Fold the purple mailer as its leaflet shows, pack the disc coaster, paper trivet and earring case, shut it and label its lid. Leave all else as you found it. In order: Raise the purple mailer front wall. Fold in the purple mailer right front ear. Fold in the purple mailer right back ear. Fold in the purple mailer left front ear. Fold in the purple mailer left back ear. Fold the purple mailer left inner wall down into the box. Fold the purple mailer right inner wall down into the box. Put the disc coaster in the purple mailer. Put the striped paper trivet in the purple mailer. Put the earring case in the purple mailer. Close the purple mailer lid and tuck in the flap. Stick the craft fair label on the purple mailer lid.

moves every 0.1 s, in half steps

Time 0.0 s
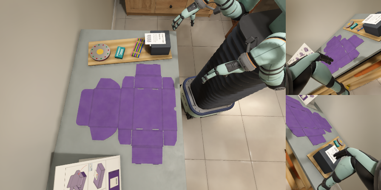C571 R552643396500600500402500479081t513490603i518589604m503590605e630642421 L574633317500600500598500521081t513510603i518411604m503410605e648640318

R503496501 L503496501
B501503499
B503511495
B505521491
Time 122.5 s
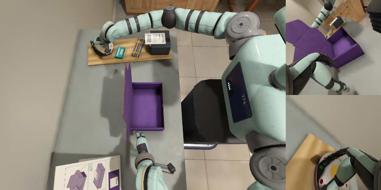C571 R438678386500600505406498535081t514479597i518597600m503601600e532626393 L499657250499600500531500405060t513497605i518425605m504424605e548611170

R502488503
R501480502
R502476499
R504470499
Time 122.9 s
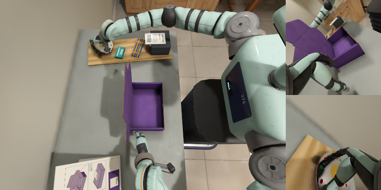C571 R438675386500600505406498535081t514479597i518597600m503601600e532625393 L499657251500600500531500405060t513497605i518425605m504424605e548611169

R504468499
R503478501
R503488501
Rt498518507m501486504
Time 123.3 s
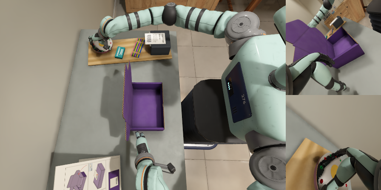C571 R438671386500600506406498535081t514479597i518597600m503601600e533623394 L499657251500600500531500405060t513497605i518425605m504424605e548611169

hold
hold
hold
Rt500520507i499491503m500488503
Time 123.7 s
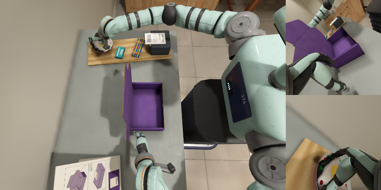C571 R438670386500600505406498535081t512478597i519596601m504600601e533623394 L499657251500600500531500405060t513497605i518425605m504424605e548611169

hold
R504496499
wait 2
R503496501
L503496501
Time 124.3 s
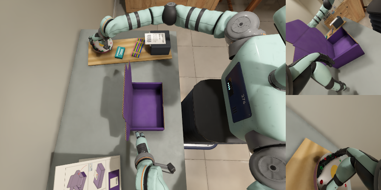C571 R438670386500600506406498535081t513478597i518596600m504600601e533623395 L499657251500600500531500405060t513497605i518425605m504424605e548611169

R503484501e499494491 L503484501e499494503
R503464501e502486482 L503468501e503478505
R504448499t501520507m499487503e503476473 L504454499499500503500e505466507
R507442500501500502500e502470472 L504446499e505462507
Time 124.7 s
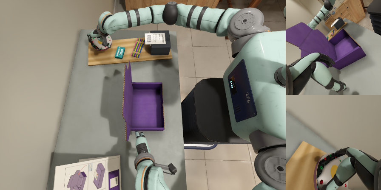C571 R438664386500600505406498535081t513478597i518596600m503600601e533620392 L499650251499600500531500405060t513497605i518425605m504424605e550606170

R504450499e501468470 L504450499e503464508
R502460499e500466468 L503460501e503466508
R502464499t499521507i500492503e500464468 L500464500e503468508
R502462499e500462468 L500460500e503466508
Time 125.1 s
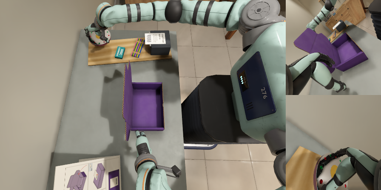C571 R438654386500600506406498535081t514478597i518596600m503600601e534612387 L499641250499600500531500405060t513497605i518425605m504424605e551597171

R503460501e499462467 L501458502e501466509
R504468499500500500500e498462465 L503466501500500500500e501470509
R504482499e497468463 L503480501e501478509
R503494501e495488475 L500494500501500497500
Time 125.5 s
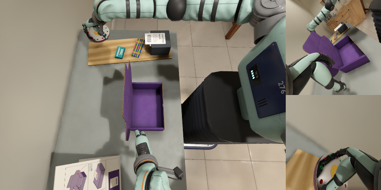C571 R438648386500600505406498535081t514478598i518596600m503600601e535605380 L499634251499600500531500405060t513497605i518425605m504424605e552590172

Rt498521507m501487503
hold
hold
R504494499500500500500
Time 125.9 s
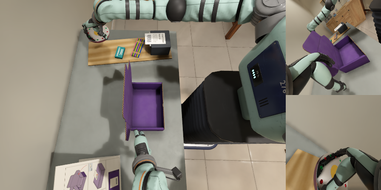C571 R438648386500600505406498535081t513478598i518596600m503600601e534605379 L499635251500600500531500405060t513497605i518425605m504424605e552590173

R517490496500496500500
R544480486500484500500
R571476480498472501500
R589484474497466499500
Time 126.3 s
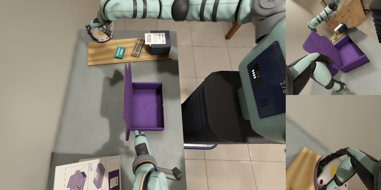C571 R444646384499600506404498527081t513478598i518596600m503600601e542612388 L499634250500600500531500405060t513497605i518425605m504424605e552590173

R600492469499462498500
R602496468499458498500
R602496468498458497500
R601494466498458497500
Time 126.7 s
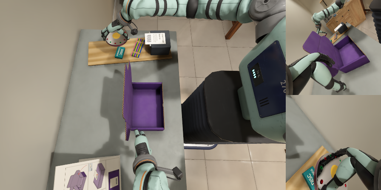C571 R468645376497600505400497494081t513478598i518596600m503600601e559620402 L499634251500600500531500405060t513497605i518425605m504424605e552590173

R601496466498458497500
R599496468498460497500
R594496464498460497500
R587496457498458497500
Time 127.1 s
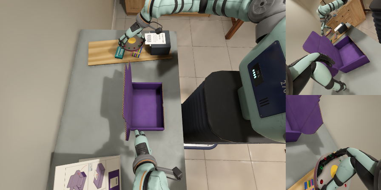C571 R489644369496600504407498464081t513478598i518596600m503600601e574620411 L499634251500600500531500405060t513497605i518425605m504424605e552590173

R576496447498458497500
R560496436498458497500
R548498425498456497500
R535500414499456498500
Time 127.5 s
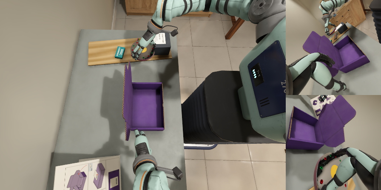C571 R503645355496600502423499436081t513478598i518596600m503600601e578620412 L499634251500600500531500405060t513497605i518425605m504424605e552590173

R524500408499458498500t500522507i500492503m500486503e458520468
R516500401499458498500e446522454
R510500395499456498500e439518447
R507498395497456499500e437514444
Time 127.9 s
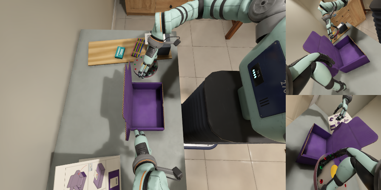C571 R506646333497600501448499414081t514479598i518596600m503600601e566624403 L499634251500600500531500405060t513497605i518425605m504424605e552590173

R509500397498458501500e438512439
R510500398498458501500e440510432
R510498398498458501500e443506425
R510500398498458501500e445502421
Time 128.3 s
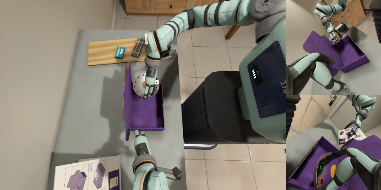C571 R508646310496600500479499402081t514479598i518597600m503600601e553626389 L499634250500600500531500405060t513497605i518425605m504424605e552590173

R507506412500464500500e457504428
R506520445499478498500t498522507
R505532475498490501500
R504540495
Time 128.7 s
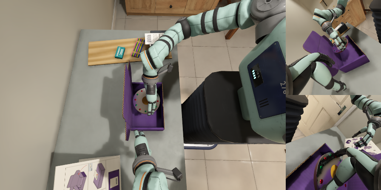C571 R508651296497600499498499400081t513479598i518597600m503600600e548628377 L499634250500600500531500405060t513497605i518425605m504424605e552590173

R503544501498500501500
R502552503
R501558502
R501562502
